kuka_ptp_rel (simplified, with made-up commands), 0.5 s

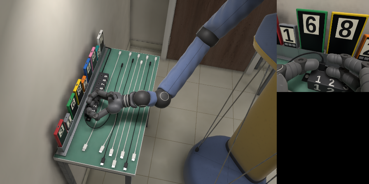R joints 0 26 -32 95 49 -30 110, 786 -391 858, 86 -41 -30, -42 -91 2, 16, tips 0 -20 159, 15 18 160, -15 18 160. Torso joints 928. Base. Camera 896 324 1889, -28 -54 -79, -91 41 4

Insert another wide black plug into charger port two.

PTP_REL {A1 -0.68, A2 -0.20, A3 -0.14, A4 1.20, A5 0.93, A6 -0.08, A7 -1.10}
GRIP(17.2)
